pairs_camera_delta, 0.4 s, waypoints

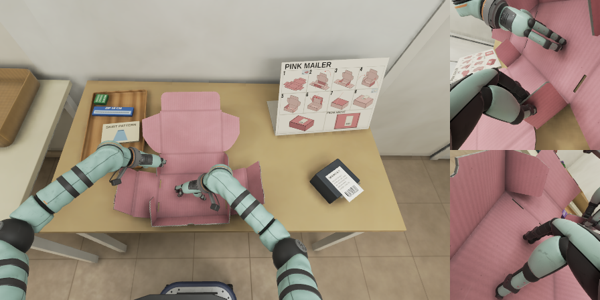R -124 168 917, -7 48 87, -99 -17 2, 79, tips 14 -9 104, 17 82 106, 5 83 105. L -243 48 900, -4 10 99, -100 0 -4, 0, tips 13 -34 103, 17 -43 104, 7 -43 104. Base. Camera 897, 4 -49 -87

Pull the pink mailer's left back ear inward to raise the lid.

R: position x=+2 y=+5 z=+9 rotation rx=-0.2 ry=-0.1 rz=+0.0 grip=-19 thumb thumb_x=-1 thumb_y=+16 thumb_z=+3 index index_x=+0 index_y=-5 index_z=+1 middle middle_x=-1 middle_y=-2 middle_z=+1 | L: position x=+2 y=+36 z=-12 rotation rx=+2.0 ry=+0.1 rz=+0.1 thumb thumb_x=+4 thumb_y=-25 thumb_z=-13 index index_x=-1 index_y=+14 index_z=-7 middle middle_x=-3 middle_y=+10 middle_z=-6 | base forward=+0 left=+0 turn_left=+0.0
